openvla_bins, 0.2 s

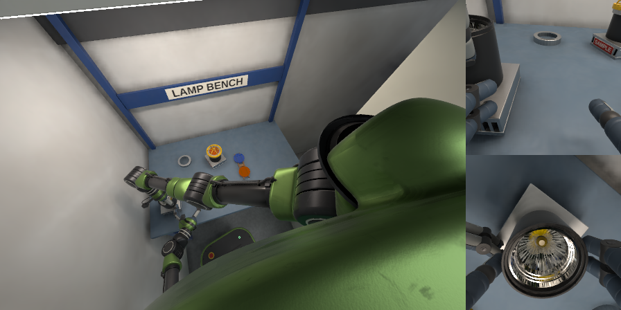R -366 239 845, -7 48 88, -82 -52 22, 75, tips 0 -46 146, 12 46 147, -12 47 146. L -259 285 880, -25 -60 76, 97 -20 16, 94, tips 0 56 146, 12 -55 147, -12 -55 146. Base. Camera 953, 0 -53 -85

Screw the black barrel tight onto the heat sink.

127 129 128 127 166 192 119 128 131 127 128 125 128 128 125 128 128 128 128 128 128 128 185 128 128 128 128 128 128 128 128 128 128 128 128
